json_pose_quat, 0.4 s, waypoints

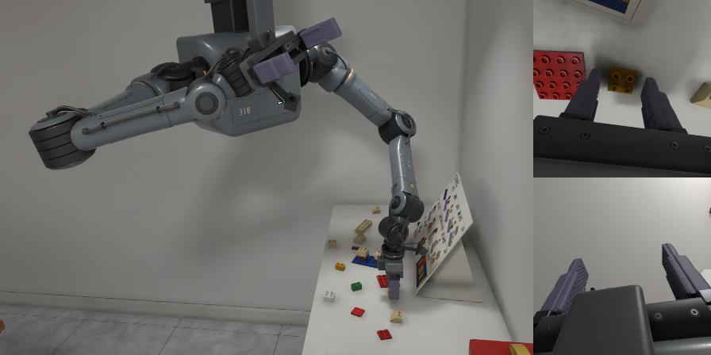R 583 -265 808, 97 -3 23, 6 -93 -36, 94. L 332 243 21, 0 0 -100, 69 -73 0, 50. Base. Camera 1076 -701 848, -78 53 -34, 59 80 -10
{"right": {"position": [0.583, -0.265, 0.808], "rotation": [0.138, -0.608, 0.126, -0.771], "gripper": 0.094}, "left": {"position": [0.332, 0.243, 0.021], "rotation": [0.002, 0.929, 0.371, 0.000], "gripper": 0.050}, "base": [0.000, 0.000, 0.000]}

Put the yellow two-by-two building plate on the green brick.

{"right": {"position": [0.583, -0.264, 0.807]}, "left": {"position": [0.332, 0.243, 0.012], "rotation": [0.002, 0.929, 0.370, 0.001], "gripper": 0.041}}
